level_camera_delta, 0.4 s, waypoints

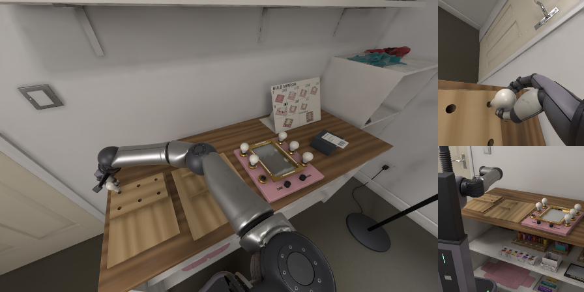R -430 512 327, 0 100 0, -95 0 31, 39, tips 13 14 104, 20 66 105, 5 66 105, -8 34 49. Base. Head -40 43. Camera 607, 0 68 73, 100 0 0

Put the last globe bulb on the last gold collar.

R500493499500500500485t501516497i499492499m500492498r500501498
